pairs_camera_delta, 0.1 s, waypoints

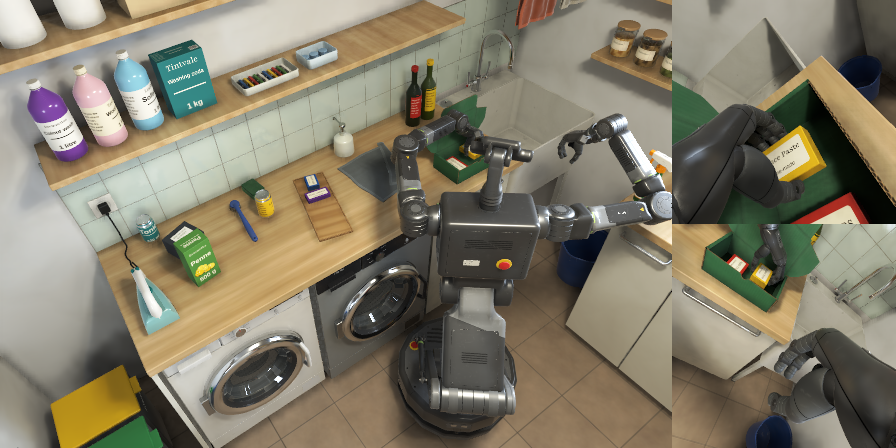R 866 -248 1823, 7 69 72, -48 -61 63, 25, tips 15 27 125, 24 67 125, 6 67 125, -10 40 66, -22 39 60. L 593 -320 2120, 8 70 71, -83 45 -34, 49, tips 15 -14 124, 21 -78 125, 5 -78 126, -13 -78 122, -27 -75 109. Base. Camera 1401, -8 -69 -72

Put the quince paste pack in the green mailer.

R: position x=+0 y=+0 z=-1 rotation rx=-0.2 ry=+0.0 rz=-0.2 grip=+1 thumb thumb_x=+0 thumb_y=+0 thumb_z=+0 index index_x=+0 index_y=+0 index_z=+0 middle middle_x=+0 middle_y=+0 middle_z=+0 ring ring_x=+0 ring_y=+0 ring_z=+0 little little_x=+0 little_y=+0 little_z=+0 | L: position x=+3 y=+23 z=+23 rotation rx=-0.3 ry=-0.5 rz=-0.1 grip=-15 thumb thumb_x=-1 thumb_y=-15 thumb_z=-2 index index_x=+0 index_y=+8 index_z=-1 middle middle_x=+0 middle_y=+4 middle_z=-1 ring ring_x=+0 ring_y=+3 ring_z=+0 little little_x=+0 little_y=+1 little_z=+0 | base forward=+0 left=+0 turn_left=+0.0
